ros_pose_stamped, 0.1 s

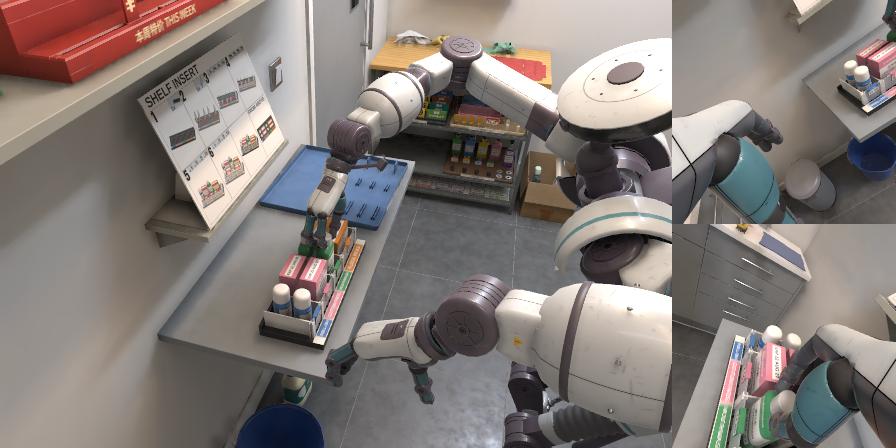R 696 63 160, 1 3 -100, 30 95 3, 26, tips 22 35 153, 30 81 154, 6 82 155. L 438 506 262, 0 0 -100, -100 0 0, 119, tips 22 14 152, 30 -130 154, 6 -130 154. Base. Camera 342 1014 972, 26 -75 -61, -95 -33 0
right_pose: {position: {x: 0.6957, y: 0.0628, z: 0.1598}, orientation: {x: 0.153, y: 0.988, z: 0.014, w: 0.002}}
right_gripper: {position: 0.0260}
right_thumb: {thumb_x: 0.0220, thumb_y: 0.0353, thumb_z: 0.1530}
right_index: {index_x: 0.0304, index_y: 0.0809, index_z: 0.1545}
right_middle: {middle_x: 0.0056, middle_y: 0.0824, middle_z: 0.1546}
left_pose: {position: {x: 0.4384, y: 0.5059, z: 0.2622}, orientation: {x: 0.707, y: -0.707, z: 0.000, w: 0.001}}
left_gripper: {position: 0.1190}
left_thumb: {thumb_x: 0.0215, thumb_y: 0.0137, thumb_z: 0.1519}
left_index: {index_x: 0.0299, index_y: -0.1297, index_z: 0.1536}
left_middle: {middle_x: 0.0058, middle_y: -0.1302, middle_z: 0.1545}
base: {forward: 0.0000, left: 0.0000, turn_left: 0.000}

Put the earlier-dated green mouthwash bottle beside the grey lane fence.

right_pose: {position: {x: 0.6954, y: 0.0621, z: 0.1578}, orientation: {x: 0.153, y: 0.988, z: 0.013, w: 0.002}}
right_gripper: {position: 0.0265}
right_thumb: {thumb_x: 0.0221, thumb_y: 0.0355, thumb_z: 0.1527}
right_index: {index_x: 0.0303, index_y: 0.0819, index_z: 0.1545}
right_middle: {middle_x: 0.0056, middle_y: 0.0834, middle_z: 0.1546}
left_pose: {position: {x: 0.4385, y: 0.5057, z: 0.2621}, orientation: {x: 0.707, y: -0.707, z: 0.000, w: 0.001}}
base: {forward: 0.0000, left: -0.0001, turn_left: 0.000}
